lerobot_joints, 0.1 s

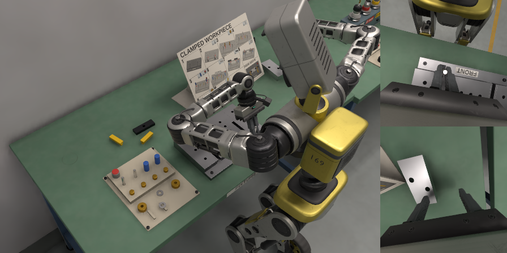R joints 102 82 -111 95 -89 81 22, 390 -472 52, 0 0 -100, -17 -98 0, 73. L joints 73 13 -82 113 102 -98 -82, 224 -10 78, -42 3 -91, 8 100 0, 9. Torso joints 409. Base. Camera -303 875 1185, 48 -48 -74, -71 -71 1
{"right_j1.pos": 102.2, "right_j2.pos": 82.2, "right_j3.pos": -111.5, "right_j4.pos": 95.0, "right_j5.pos": -89.0, "right_j6.pos": 80.7, "right_j7.pos": 22.5, "right_grip.pos": 66, "left_j1.pos": 73.3, "left_j2.pos": 12.5, "left_j3.pos": -81.8, "left_j4.pos": 113.1, "left_j5.pos": 101.8, "left_j6.pos": -97.7, "left_j7.pos": -82.2, "left_grip.pos": 8, "t1.pos": 408.5, "forward.pos": 0.0, "left.pos": 0.0, "turn_left.pos": 0.0}

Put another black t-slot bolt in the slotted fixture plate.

{"right_j1.pos": 102.2, "right_j2.pos": 82.2, "right_j3.pos": -111.5, "right_j4.pos": 95.0, "right_j5.pos": -88.9, "right_j6.pos": 80.7, "right_j7.pos": 22.4, "right_grip.pos": 66, "left_j1.pos": 73.5, "left_j2.pos": 12.5, "left_j3.pos": -81.8, "left_j4.pos": 112.1, "left_j5.pos": 101.6, "left_j6.pos": -97.9, "left_j7.pos": -83.1, "left_grip.pos": 0, "t1.pos": 408.3, "forward.pos": 0.0, "left.pos": 0.0, "turn_left.pos": 0.0}
